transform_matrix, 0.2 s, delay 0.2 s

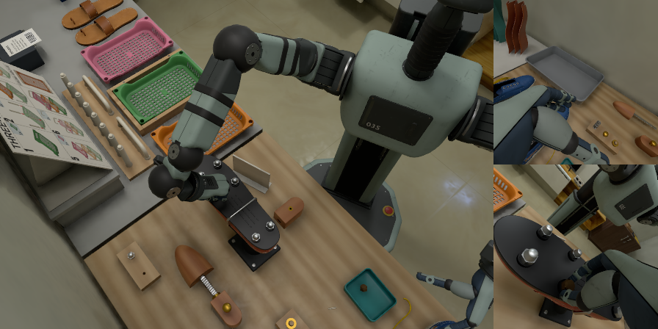R 442 -318 185, 1 1 -100, -75 66 -1, 5, tips 12 28 105, 14 52 105, 6 38 53, -8 36 47. L 530 156 355, 24 -75 -61, -78 -53 33, 81, tips 13 10 103, 18 -89 104, 3 -89 105, -11 -90 102. Base. Camera 775 -75 1093, -43 -21 -88, -43 90 0
right matrix: -0.661 -0.751 0.014 0.442 -0.751 0.661 0.005 -0.318 -0.013 -0.007 -1.000 0.185; gripper: 0.005; thumb: 0.012 0.028 0.105; index: 0.014 0.052 0.105; middle: 0.006 0.038 0.053; ring: -0.008 0.036 0.047
left matrix: 0.572 -0.783 0.244 0.530 -0.399 -0.525 -0.752 0.156 0.717 0.332 -0.613 0.355; gripper: 0.081; thumb: 0.013 0.010 0.103; index: 0.018 -0.089 0.104; middle: 0.003 -0.089 0.105; ring: -0.011 -0.090 0.102
base: 0.000 0.000 0.000

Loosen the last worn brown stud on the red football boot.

right matrix: -0.318 -0.948 0.010 0.441 -0.948 0.318 -0.009 -0.317 0.005 -0.012 -1.000 0.185; gripper: 0.000; thumb: 0.014 0.043 0.100; index: 0.015 0.039 0.101; middle: 0.006 0.038 0.054
left matrix: 0.572 -0.784 0.243 0.530 -0.400 -0.525 -0.751 0.156 0.716 0.332 -0.614 0.355
